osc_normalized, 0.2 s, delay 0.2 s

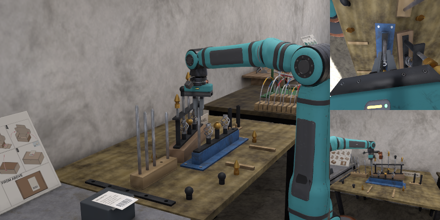R 583 -102 986, 0 0 -100, 91 42 0, 11. Base. Camera -493 1232 1410, 67 -70 -23, -73 -68 -3

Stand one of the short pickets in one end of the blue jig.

[-0.001, 0.001, -0.003, 0.000, 0.000, 0.000, 0.60, 0.000, 0.000, 0.000]
